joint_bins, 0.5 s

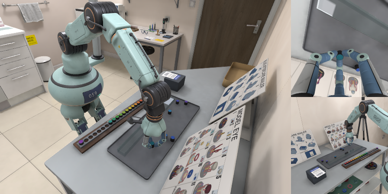R joints 13 52 71 2 52 -98, 595 -145 58, -1 0 -100, 11 99 0, 14, tips 0 -14 146, 14 8 146, -13 8 147. Torso joints 300. Base. Camera 798 -527 604, -44 69 -58, 84 55 2

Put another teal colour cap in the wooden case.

139 76 222 131 87 114 1 128 128 128 128 128 128 127 128 128 128 128 128 128
